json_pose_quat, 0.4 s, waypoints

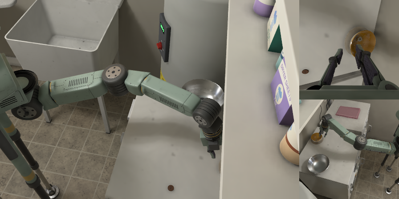R 734 -551 110, 26 -23 -94, 70 -63 34, 37. Camera 221 -845 1033, 36 54 -76, 84 -55 1
{"arm": {"position": [0.734, -0.551, 0.110], "rotation": [0.159, 0.900, 0.400, 0.072], "gripper": 0.037}}

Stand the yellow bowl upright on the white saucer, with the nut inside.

{"arm": {"position": [0.710, -0.527, 0.136], "rotation": [0.156, 0.900, 0.401, 0.070], "gripper": 0.056}}
